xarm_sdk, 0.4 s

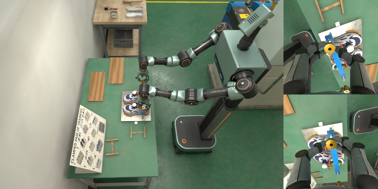R 632 -134 1063, 0 0 -100, -99 12 0, 20, tips 0 -19 145, 12 16 146, -12 19 146. L 635 122 1063, 0 0 -100, 93 -37 0, 19, tips 0 18 146, 12 -20 146, -12 -17 146. Base. Camera 689 819 2323, -3 -54 -84, -100 3 2
right.set_servo_cartesian([631.8, -133.9, 1063.1, -179.9, 0.0, -96.9])
right.set_gripper_position(133)
right.move_thumb(0.0, -19.4, 144.7)
right.move_index(11.5, 16.1, 146.1)
right.move_middle(-11.5, 18.6, 146.3)
left.set_servo_cartesian([634.7, 121.6, 1063.0, 179.7, 0.0, 68.1])
left.set_gripper_position(131)
left.move_thumb(0.0, 17.9, 145.6)
left.move_index(11.5, -20.1, 146.4)
left.move_middle(-11.5, -17.0, 146.1)
base.move(0.0, 0.0, 0.0)

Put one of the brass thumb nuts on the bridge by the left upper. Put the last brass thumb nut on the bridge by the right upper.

right.set_servo_cartesian([631.8, -134.1, 1030.4, -180.3, 0.1, -97.0])
right.set_gripper_position(33)
right.move_thumb(0.0, -8.0, 140.2)
right.move_index(11.5, 8.3, 143.3)
right.move_middle(-11.5, 7.8, 142.5)
left.set_servo_cartesian([633.7, 122.0, 1030.0, 179.8, 0.0, 68.1])
left.set_gripper_position(31)
left.move_thumb(0.0, 5.5, 141.2)
left.move_index(11.5, -8.6, 142.5)
left.move_middle(-11.5, -7.7, 143.1)
base.move(0.2, -0.2, 0.0)
